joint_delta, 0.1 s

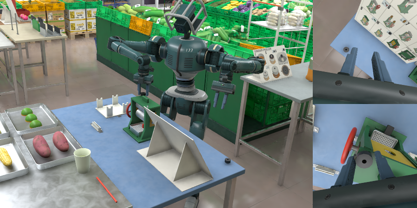R joints 105 32 -103 107 -79 82 -115, 425 -100 1077, 0 0 -100, -12 99 0, 40. L joints 106 65 -94 85 -92 77 18, 566 416 1165, 43 -1 -90, -4 -100 -1, 31. Torso joints 481. Base. Camera 2138 851 1861, -82 -41 -40, -46 89 3

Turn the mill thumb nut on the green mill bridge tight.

R485502518499491513288480
